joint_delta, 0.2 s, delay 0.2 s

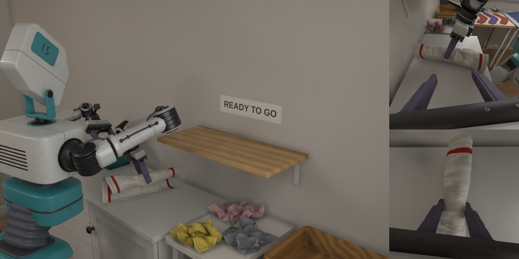R joints 111 29 -115 113 -99 74 108, 473 -130 115, 32 -11 -94, -39 -92 -2, 50. L joints 75 41 -66 77 -51 81 -60, 496 82 216, -21 -81 -55, -98 14 17, 85. Torso joints 301. Base. Camera -827 -1206 839, 81 51 -29, 53 -85 -1

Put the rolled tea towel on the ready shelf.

R543507536501548513485491 L499500500500500499499500 T501 B500500500
